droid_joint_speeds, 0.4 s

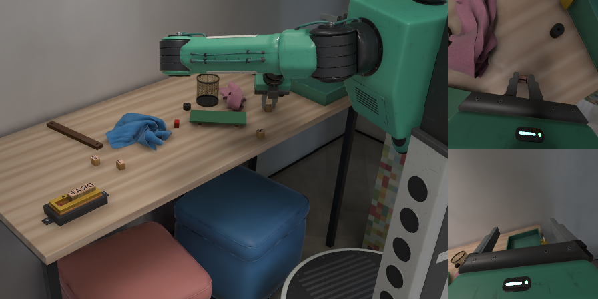R joints 11 -9 8 126 25 -57 162, 635 -205 995, 96 27 -7, 26 -96 -14, 110. L joints 75 40 -103 118 -132 65 64, 522 110 769, 35 -16 -92, -42 -91 0, 22. Torso joints 585. Base. Camera -898 1063 1648, 74 -41 -53, -47 -88 4

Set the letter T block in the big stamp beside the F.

[0.00, 0.00, 0.00, 0.00, 0.00, 0.00, 0.00, 0.00, 0.03, 0.02, 0.02, 0.03, 0.04, 0.02, -0.01, 0.99, 0.000, 0.000, 0.000, 0.000]
